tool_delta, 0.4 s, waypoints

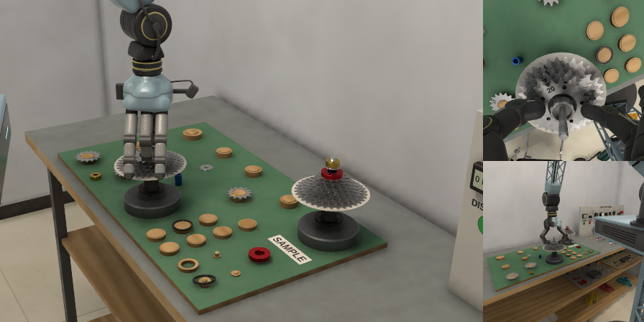R -188 602 1332, -1 100 -4, 2 -4 -100, 48, tips 0 -37 158, 30 114 165, 0 34 160, -30 113 166. Camera 740, 0 42 91, 100 -1 0

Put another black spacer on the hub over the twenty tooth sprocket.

R499498473500500497486t500506499i500502498m500489496r500503497
